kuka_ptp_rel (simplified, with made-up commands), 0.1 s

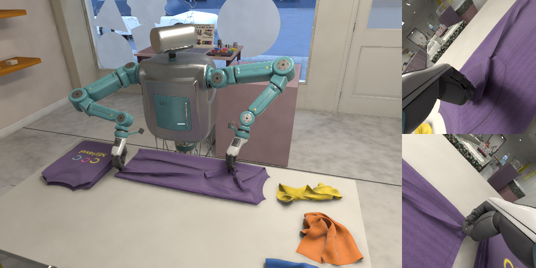R joints 79 44 -99 127 27 -81 93, 443 -143 839, 0 0 -100, 100 -1 0, 0, tips 16 44 122, 21 55 125, 4 53 124. L joints 29 106 -65 138 18 -25 71, 328 367 855, 0 0 -100, -97 24 0, 0, tips 17 -49 121, 22 -58 126, 5 -44 121. Torso joints 278. Base. Camera 1389 607 1618, -83 -30 -48, -32 95 -4

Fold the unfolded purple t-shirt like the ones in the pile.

R: PTP_REL {A1 -0.25, A2 0.00, A3 -0.14, A4 0.07, A5 -0.36, A6 -0.02, A7 0.17}
L: PTP_REL {A1 0.31, A2 -0.41, A3 -1.19, A4 -0.39, A5 -1.63, A6 0.35, A7 0.64}
